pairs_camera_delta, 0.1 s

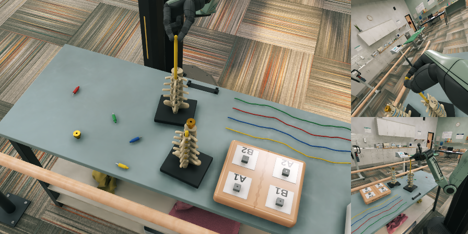R 1 -247 1045, -10 97 -21, -99 -8 8, 0, tips 20 43 148, 22 67 150, 8 54 76, -13 52 67. Base. Camera 1097, 1 -59 -81

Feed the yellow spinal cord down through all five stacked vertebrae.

position x=+0 y=+8 z=+11 thumb thumb_x=+2 thumb_y=+12 thumb_z=-4 index index_x=+2 index_y=-12 index_z=-4 middle middle_x=+0 middle_y=+0 middle_z=+0 ring ring_x=+0 ring_y=+0 ring_z=+0 | base forward=+0 left=+0 turn_left=+0.0
